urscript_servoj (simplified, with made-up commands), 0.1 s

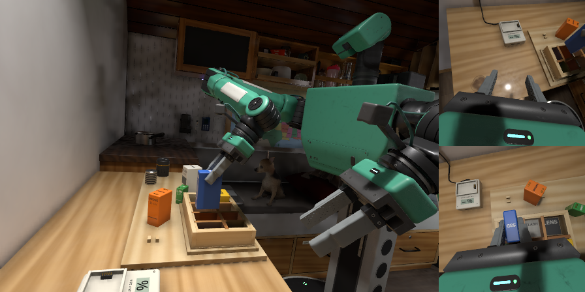R joints 103 12 -106 105 -118 83 107, 603 21 932, 59 -10 -80, -16 -99 0, 25. L joints 24 27 11 121 55 -104 166, 573 327 947, 57 -41 -71, -57 -82 1, 60. Torso joints 554. Camera 833 534 1096, -43 -89 -15, -90 42 10
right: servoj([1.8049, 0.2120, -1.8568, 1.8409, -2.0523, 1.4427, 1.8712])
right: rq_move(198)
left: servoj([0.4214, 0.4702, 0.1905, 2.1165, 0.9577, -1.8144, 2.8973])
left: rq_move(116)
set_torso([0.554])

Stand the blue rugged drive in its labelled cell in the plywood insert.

right: servoj([1.7708, 0.1160, -1.8584, 1.7530, -2.0628, 1.4613, 1.9130])
right: rq_move(224)
left: servoj([0.4228, 0.4699, 0.1896, 2.1175, 0.9580, -1.8154, 2.8987])
